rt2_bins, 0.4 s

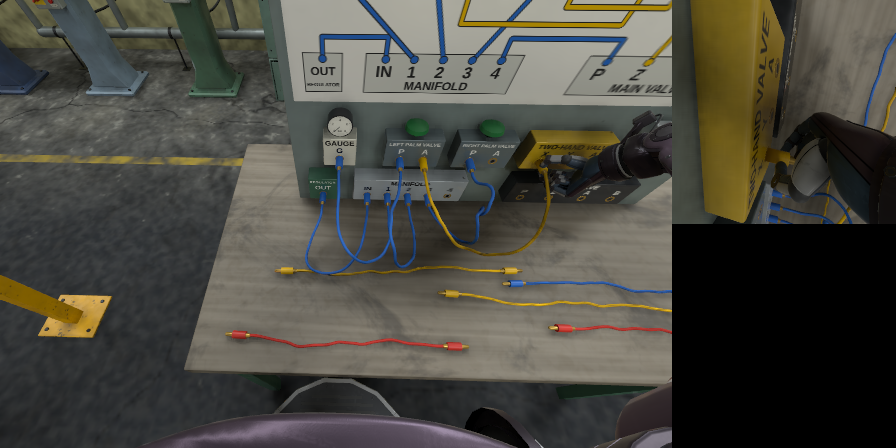R 584 -419 986, 57 75 -35, -13 -33 -93, 4, tips 13 26 91, 15 48 93, 5 37 55, -9 35 48, -18 35 43. Base. Head 2 56. Camera 124 -1 1446, 56 2 -83, 3 -100 0

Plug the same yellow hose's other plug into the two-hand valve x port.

0 127 128 128 128 128 128 193 127 117 131 126 142 131 128 128 132 128 128 130 128 127 132 128 128 128 128 128
